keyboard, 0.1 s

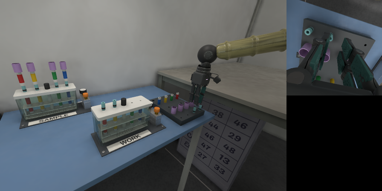R 300 279 626, -1 100 -1, -82 -1 -58, 26. Camera 1244, 2 40 92, 100 -6 0

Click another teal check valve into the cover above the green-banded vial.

> d2 f13 w1
